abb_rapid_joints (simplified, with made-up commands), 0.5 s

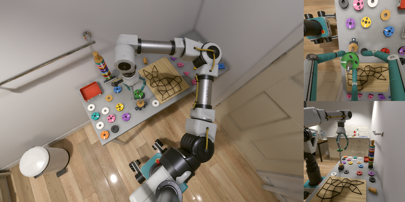R joints 121 52 -94 105 -72 102 -86, 477 -189 986, -5 -2 -100, 78 -63 -3, 58, tips 0 -35 199, 28 16 199, -32 20 200. Torso joints 225. Camera 162 -44 1720, 27 -23 -93, -64 -77 0
MoveAbsJ [121.4,51.5,-93.6,105.2,-71.7,102.0,-86.1], v10, fine, tool0;
g_MoveTo 57.6;
Set_thumb [0.0,-35.4,199.3];
Set_index [28.4,16.0,198.9];
Set_middle [-32.0,19.7,199.8];
Set_torso [224.9];

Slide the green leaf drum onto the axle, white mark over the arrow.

MoveAbsJ [110.5,46.7,-100.9,100.1,-75.7,98.4,-88.4], v300, fine, tool0;
g_MoveTo 54.7;
Set_thumb [0.0,-33.6,199.9];
Set_index [28.7,16.0,198.9];
Set_middle [-30.2,17.2,199.5];
Set_torso [225.9];
